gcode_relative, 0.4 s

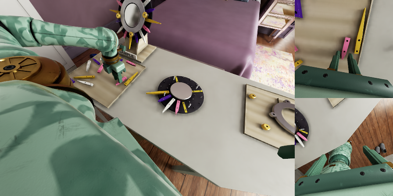R 383 -155 256, 0 0 -100, 0 -100 0, 110. L 338 448 38, -1 1 -100, 11 -99 -1, 24. Base. Head 48 57. Camera 191 52 457, 36 40 -84, 74 -67 0

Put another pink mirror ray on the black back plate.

T2 G91 G1 X1.3 Y0.1 Z-16.1
